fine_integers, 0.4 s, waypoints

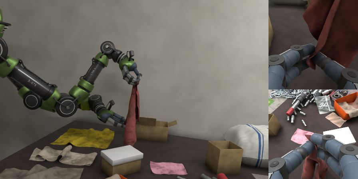R 643 -416 334, -6 -80 -60, -100 8 0, 0, tips 0 -5 147, 12 5 148, -12 6 148. L 650 -344 99, 57 -76 -33, -80 -60 0, 0, tips 0 5 147, 12 -6 147, -12 -7 148. Camera 80 -1264 444, 55 83 -14, 84 -54 8
64295,-41628,33410,15860,-17159,7994,0,0,-522,14660,1151,483,14811,-1152,647,14763,65034,-34373,9903,19756,-9812,14055,0,0,550,14689,1152,-593,14723,-1152,-699,14808

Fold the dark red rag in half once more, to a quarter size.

66435,-42567,32562,17045,-16660,8100,0,0,675,14110,1152,-599,14327,-1152,-237,14388,64427,-33764,11090,20754,-10060,13254,44,0,-714,14116,1151,174,14370,-1152,382,14385
